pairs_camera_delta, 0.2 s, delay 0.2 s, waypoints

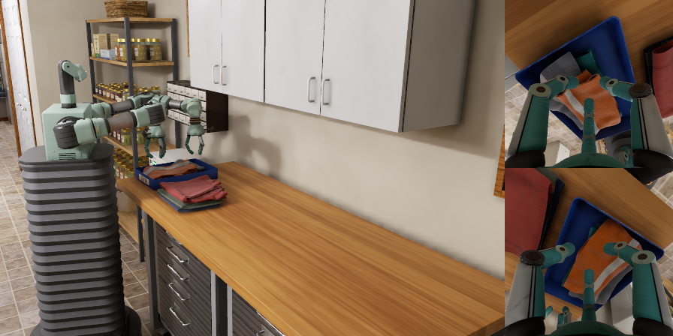R -476 -65 2401, 7 98 17, -54 -10 83, 50, tips 0 -33 147, 29 17 146, -29 17 146. L -296 -89 2547, 3 97 23, 62 16 -77, 37, tips 0 27 147, 23 -13 146, -23 -13 146. Base. Camera 765, 1 -96 -28

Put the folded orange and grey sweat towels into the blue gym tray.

R: position x=+0 y=+0 z=+0 rotation rx=-0.5 ry=+0.1 rz=-0.3 grip=-1 thumb thumb_x=+0 thumb_y=+0 thumb_z=+0 index index_x=+0 index_y=+0 index_z=+0 middle middle_x=+0 middle_y=+0 middle_z=+0 | L: position x=+4 y=+11 z=+20 rotation rx=+7.3 ry=-8.1 rz=+2.9 grip=-11 thumb thumb_x=+0 thumb_y=-1 thumb_z=+0 index index_x=-2 index_y=+1 index_z=+0 middle middle_x=+2 middle_y=+1 middle_z=+0 | base forward=+0 left=+0 turn_left=+0.0
